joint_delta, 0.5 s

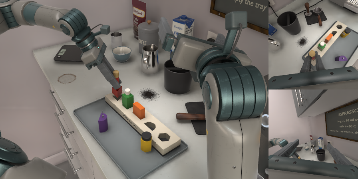R joints 40 52 25 125 -86 77 22, 527 -365 387, 76 65 -7, 61 -74 -29, 128. L joints 95 22 -86 112 -100 70 37, 583 -69 98, 28 -40 -87, -82 -57 0, 17. Torso joints 641. Camera 17 -610 619, 63 52 -58, 62 -78 -1

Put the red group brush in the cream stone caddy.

R500500499500500500500500 L491501495503488496504483
